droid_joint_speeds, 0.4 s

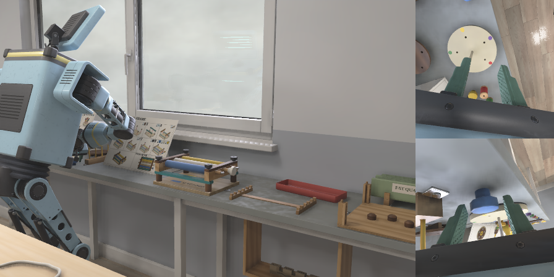R joints 76 -6 -105 88 21 -47 54, 338 243 788, 30 64 -71, -91 42 0, 54. L joints 115 83 -97 134 -92 88 -73, 334 360 978, 1 1 -100, -83 56 0, 42. Torso joints 459. Base. Camera -1070 -1654 1274, 81 57 -16, 58 -82 1

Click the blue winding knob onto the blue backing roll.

[-0.04, 0.00, -0.01, -0.05, -0.04, 0.03, 0.00, 0.51, 0.00, 0.00, 0.00, 0.00, 0.00, 0.00, 0.00, 0.62, 0.000, 0.000, 0.000, 0.000]
